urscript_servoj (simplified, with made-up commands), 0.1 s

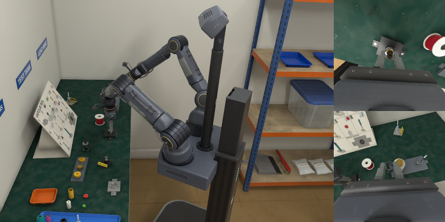R joints -10 40 -26 91 75 21 82, 665 -227 195, 70 27 -66, 36 -93 0, 24. L joints -15 66 9 68 -33 58 -93, 565 3 56, 0 0 -100, 73 -68 0, 25. Torso joints 542. Base. Camera -421 1386 1159, 35 -79 -50, -90 -44 5
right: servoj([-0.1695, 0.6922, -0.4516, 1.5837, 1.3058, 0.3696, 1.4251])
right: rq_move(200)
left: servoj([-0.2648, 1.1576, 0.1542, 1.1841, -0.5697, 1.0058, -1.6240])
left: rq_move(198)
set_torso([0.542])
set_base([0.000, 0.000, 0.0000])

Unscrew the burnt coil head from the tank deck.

right: rq_move(213)
left: servoj([-0.2136, 1.1681, 0.2496, 1.1853, -0.6692, 1.0343, -2.0618])
set_base([0.000, 0.000, 0.0002])
